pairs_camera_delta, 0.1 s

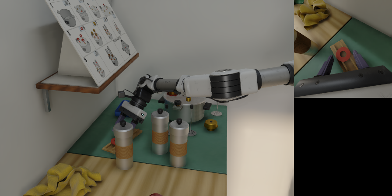R -106 138 1197, -51 86 -5, -62 -32 72, 61. Base. Camera 633, -1 -92 -38

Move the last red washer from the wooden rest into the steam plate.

position x=-10 y=+17 z=-2 rotation rx=+0.0 ry=+0.0 rz=+0.1
